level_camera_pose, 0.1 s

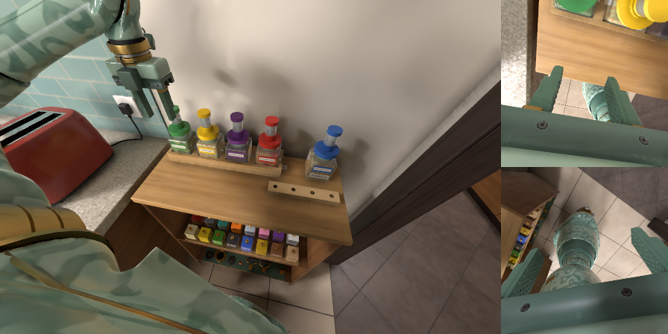R 403 138 -38, 1 100 0, 55 -1 -83, 110. L -230 225 385, 0 100 1, 98 1 -19, 52. Base. Head 27 48. Camera 461, 0 74 67, 100 0 0
R601534240501600500555499417110 L442556346500600501598501481052 B500500500 E500500

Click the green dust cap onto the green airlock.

L443557339500600500598500481052
